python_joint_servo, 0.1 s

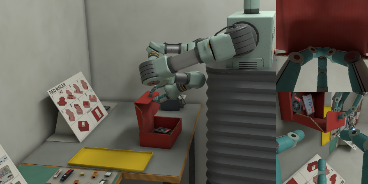R joints 59 38 -52 62 154 -111 -17, 539 -182 1036, -21 82 -53, 43 57 70, 72, tips 0 -44 147, 38 23 147, -38 22 146. L joints 72 8 -118 123 61 -145 118, 470 -1 988, 90 -2 -44, -22 86 -47, 3, tips 0 8 146, 5 -1 146, -14 -7 148. Torso joints 479. Base. Camera -122 1614 1520, 37 -89 -28, -93 -37 -5
right.servo_j([1.035, 0.657, -0.913, 1.073, 2.695, -1.939, -0.299])
right.gripper.move(0.072)
right.move_thumb(0.000, -0.044, 0.147)
right.move_index(0.038, 0.023, 0.147)
right.move_middle(-0.038, 0.022, 0.146)
left.servo_j([1.251, 0.135, -2.062, 2.145, 1.064, -2.534, 2.064])
left.gripper.move(0.003)
left.move_thumb(0.000, 0.008, 0.146)
left.move_index(0.005, -0.001, 0.146)
left.move_middle(-0.014, -0.007, 0.148)
torso.move(0.479)
base.move(0.000, 0.000, 0.000)

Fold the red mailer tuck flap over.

right.servo_j([1.035, 0.657, -0.913, 1.074, 2.694, -1.938, -0.299])
right.move_index(0.038, 0.022, 0.147)
left.servo_j([1.369, 0.167, -1.967, 2.188, 1.207, -2.264, 1.888])
left.gripper.move(0.000)
left.move_thumb(0.000, 0.005, 0.144)
left.move_index(0.001, 0.000, 0.143)
left.move_middle(0.000, 0.000, 0.142)
